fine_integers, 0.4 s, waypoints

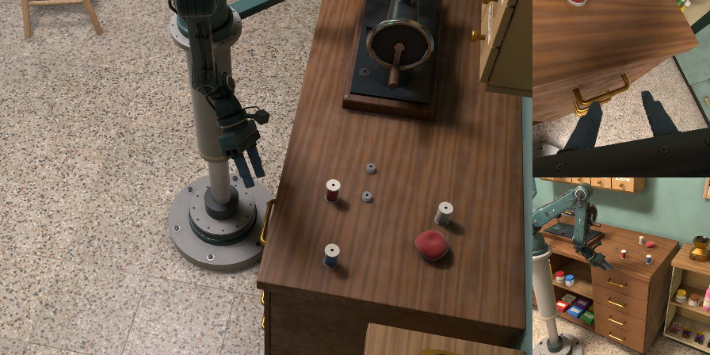R 383 -109 798, 68 -5 -73, 46 -75 48, 53. Camera 1182 -608 2087, -49 33 -81, 55 83 0
38341,-10941,79824,25052,9234,9642,5313

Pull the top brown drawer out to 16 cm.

37682,-11773,77298,27169,5337,10725,4314
